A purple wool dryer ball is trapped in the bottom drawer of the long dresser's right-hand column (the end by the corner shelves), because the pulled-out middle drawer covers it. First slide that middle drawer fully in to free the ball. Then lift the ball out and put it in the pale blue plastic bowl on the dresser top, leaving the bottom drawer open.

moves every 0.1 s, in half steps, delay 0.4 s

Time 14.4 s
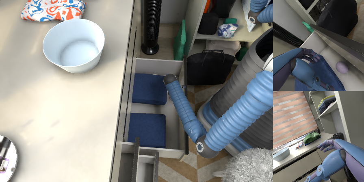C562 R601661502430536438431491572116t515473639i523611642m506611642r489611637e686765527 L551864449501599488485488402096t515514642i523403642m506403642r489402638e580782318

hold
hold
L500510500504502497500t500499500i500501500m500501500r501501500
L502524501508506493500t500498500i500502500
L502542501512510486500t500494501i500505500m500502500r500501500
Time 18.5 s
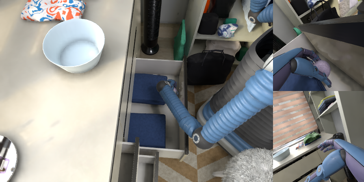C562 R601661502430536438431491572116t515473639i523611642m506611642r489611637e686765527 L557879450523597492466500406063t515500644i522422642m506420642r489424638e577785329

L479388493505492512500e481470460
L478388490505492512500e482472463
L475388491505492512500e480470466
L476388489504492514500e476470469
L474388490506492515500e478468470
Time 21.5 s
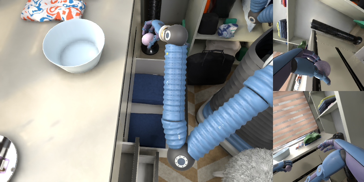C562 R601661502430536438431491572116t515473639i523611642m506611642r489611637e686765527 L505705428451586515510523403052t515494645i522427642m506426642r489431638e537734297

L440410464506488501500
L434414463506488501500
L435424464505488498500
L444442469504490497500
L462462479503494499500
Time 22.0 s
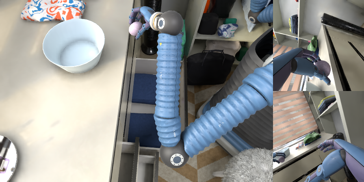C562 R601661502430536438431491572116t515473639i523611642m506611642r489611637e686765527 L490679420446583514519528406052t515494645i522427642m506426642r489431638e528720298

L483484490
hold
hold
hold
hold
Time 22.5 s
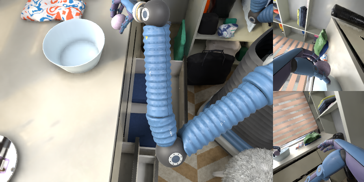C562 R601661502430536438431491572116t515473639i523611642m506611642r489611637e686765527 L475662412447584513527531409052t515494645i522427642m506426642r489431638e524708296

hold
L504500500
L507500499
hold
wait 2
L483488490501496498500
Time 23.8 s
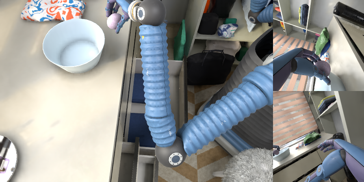C562 R601661502430536438431491572116t515473639i523611642m506611642r489611637e686765527 L471659410447584512530532410052t515494645i522427642m506426642r489431638e524706296

L416556483509486491500
L429570488507488492500
L443574491506488494500
L459572496505490496500
L470566500505492496500
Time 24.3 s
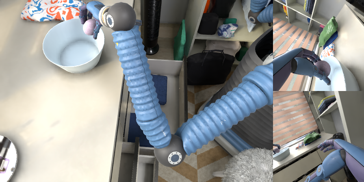C562 R601661502430536438431491572116t515473639i523611642m506611642r489611637e686765527 L447661402454588512544534417052t515494645i522427642m506426642r489431638e523705296

L481558501502494497500
L487550499501494498500t499491500i500508498m500504499
L493538501503496499500
L496528500t500489501i500510498m500506499r500502500
L500516500500498500500
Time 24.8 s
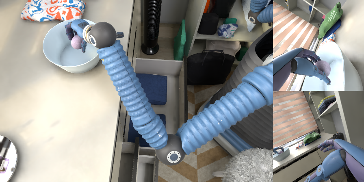C562 R601661502430536438431491572116t515473639i523611642m506611642r489611637e686765527 L433678401458590512553535423052t515494645i522427642m506426642r489431638e525715299

hold
Lr500503499
hold
hold
hold
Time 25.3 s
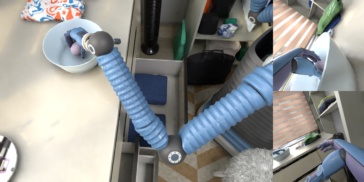C562 R601661502430536438431491572116t515473639i523611642m506611642r489611637e686765527 L430689401460591512557535426052t514494644i523427642m506426643r489431638e527721300

hold
L503498499t502489501
hold
L503498499
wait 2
L502498501t500495501i500505499m500503499r500501500
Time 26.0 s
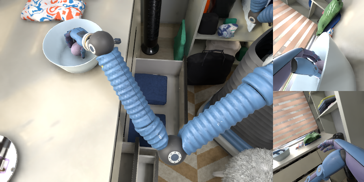C562 R601661502430536438431491572116t515473639i523611642m506611642r489611637e686765527 L430689401460591512557535426051t515494645i523428642m506427643r489433638e527721300

L502496501t500501500i500500501m500500501r500500501
Li500499500m500499500r500499500
L504496500
Lt500499500i500499499m500499499r500498499
L503496499t500501500m500499500
Lt500504499i500496499m500495499r500495500
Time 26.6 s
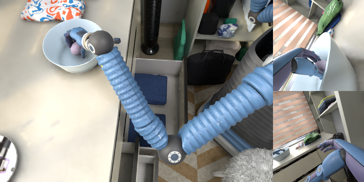C562 R601661502430536438431491572116t515473639i523611642m506611642r489611637e686765527 L429689401460591512557535426054t515496644i523427643m506426644r489432638e527720300

L503496499t500509498i500488500m500488499r500489500
Lt500513497i500483499m500487499r500486500
L504496500t500511501i500487500m500488500r500485500
L504496500t500510500i500491500m500491500r500484500
L504492500t500507499i500494500m500492500r500486500
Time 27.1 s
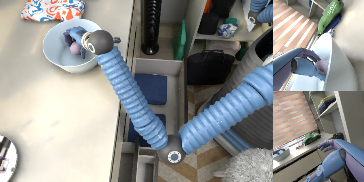C562 R601661502430536438431491572116t515473639i523611642m506611642r489611637e686765527 L429688401460591512557535426060t515499644i523424642m506423643r489429637e527720300

L505482498t500506497i500496500
L507470499501500503500t500501499
L510456499502500505500
L513444498502500505500t500500499
L515426497501500507500t500500499
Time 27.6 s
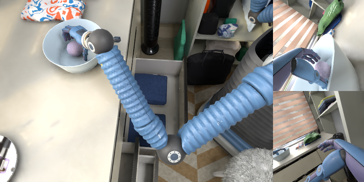C562 R601661502430536438431491572116t515473639i523611642m506611642r489611637e686765527 L430687401459591512557535426097t515516642i523404642m506404642r489403638e526719300

L518414496502500508500
L525406496503500511500
L533406493502500513500
L549412490503500515500
L564422487504500518500
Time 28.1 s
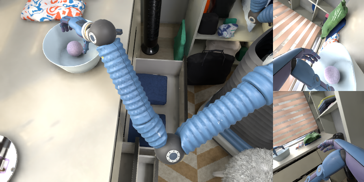C562 R601661502430536438431491572116t515473639i523611642m506611642r489611637e686765527 L432672401455589513555539426098t515515641i523403642m506403642r489402638e524713299

L570440489502500517500
L570454489503500515500
L563468489502502513500
L553478491502500513500
L543484492501500510500
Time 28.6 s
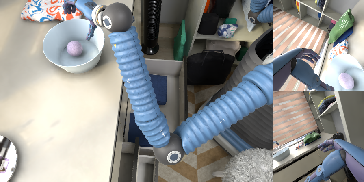C562 R601661502430536438431491572116t515473639i523611642m506611642r489611637e686765527 L442649398444581515550548427097t515515642i523403642m506402642r489402638e522705298

L532488495
L520492497501500503500
hold
hold
hold
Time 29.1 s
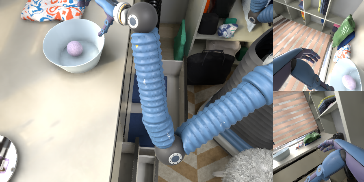C562 R601661502430536438431491572116t515473639i523611642m506611642r489611637e686765527 L455642396436575517544554428097t515515642i523403642m506402642r489402638e524711298

hold
hold
hold
hold
hold
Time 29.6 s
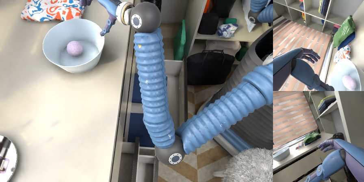C562 R601661502430536438431491572116t515473639i523611642m506611642r489611637e686765527 L457641396435574517544555429097t515515642i523403642m506402642r489402638e524711299

hold
hold
hold
hold
hold
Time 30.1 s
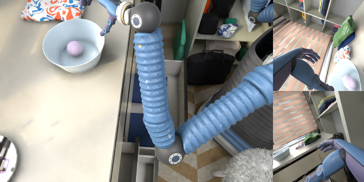C562 R601661502430536438431491572116t515473639i523611642m506611642r489611637e686765527 L457641396435574517544555429097t515515642i523403642m506402642r489402638e524711299

done
